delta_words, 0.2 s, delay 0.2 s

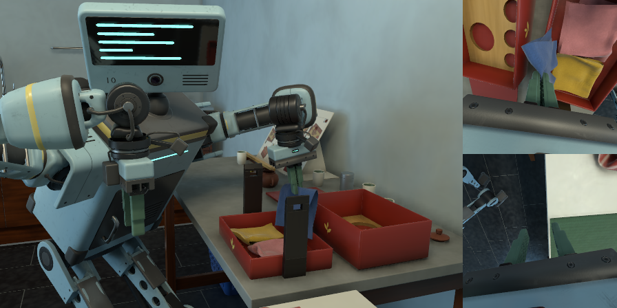R -168 288 719, 1 100 -1, 46 -1 -89, 41. L 170 332 1075, 18 98 6, -94 19 -27, 3. Base. Camera 479, 0 22 98, 100 -1 0

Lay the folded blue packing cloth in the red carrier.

R right 0 L left 4 down 19 away 1 tipaway 1 ccw 1 tipright 3 close 2 B500500500
